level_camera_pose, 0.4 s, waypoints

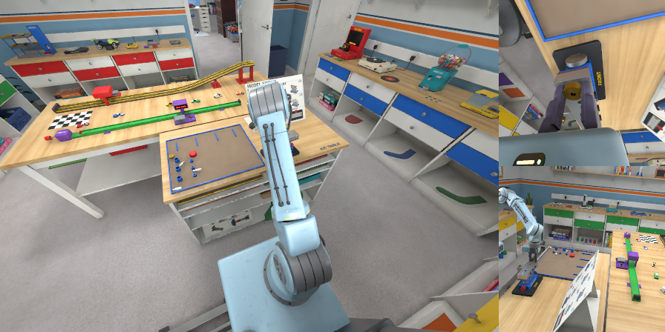R 102 560 702, 0 100 0, -39 0 92, 23. Base. Camera 695, 0 75 66, 100 0 0
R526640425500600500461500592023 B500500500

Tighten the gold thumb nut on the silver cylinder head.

R526640426500600500491500600016
